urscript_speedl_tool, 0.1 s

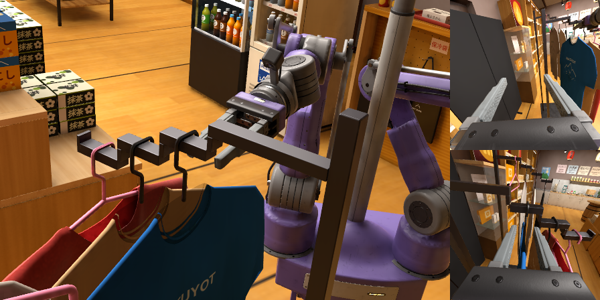R 6 371 703, -57 18 -80, -81 0 58, 36. L 547 452 868, -54 7 -84, -84 8 54, 80. Camera 1797, 4 46 89, 100 -8 0

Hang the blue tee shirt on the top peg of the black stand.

speedl(in_tool([-0.057, 0.005, 0.122, 0.07, -0.15, -0.04]), a=5) # right
rq_move(140) # right
speedl(in_tool([0.000, 0.000, -0.001, 0.00, 0.00, 0.00]), a=5) # left
rq_move(0) # left
